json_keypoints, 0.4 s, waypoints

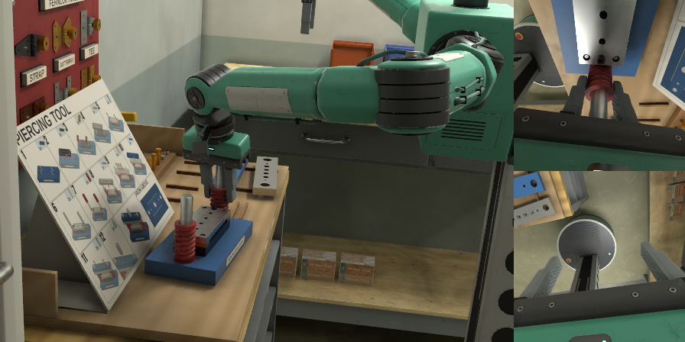R 409 -202 341, 0 1 -100, 0 -100 -1, 110. L 494 397 101, -6 -26 -96, 97 -23 0, 34. Base. Camera 253 1670 566, 13 -94 -31, -99 -16 6
{"right": {"points": [409.2, -202.2, 461.2, 409.5, -136.6, 341.6, 409.5, -266.6, 340.9]}, "left": {"points": [500.9, 427.4, 216.9, 519.7, 390.2, 101.2, 467.3, 402.8, 101.2]}, "base": [0.0, 0.0, 0.000]}

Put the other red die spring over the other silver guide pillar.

{"right": {"points": [409.8, -201.7, 461.0, 409.6, -136.8, 341.0, 409.6, -266.8, 341.0]}, "left": {"points": [501.0, 425.8, 214.2, 526.6, 388.6, 98.1, 461.3, 403.7, 98.2]}, "base": [-0.2, 0.2, 0.000]}
